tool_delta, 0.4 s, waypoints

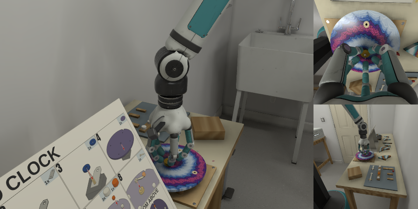R 35 459 644, 0 100 0, -18 0 98, 33, tips 0 -25 147, 23 -7 147, 14 20 146, -15 20 147, -24 -8 147. Base. Camera 524, 0 43 90, 100 -1 0

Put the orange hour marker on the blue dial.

R499500468500500500501i500500500m499501500r500500500l500499500 B500500500
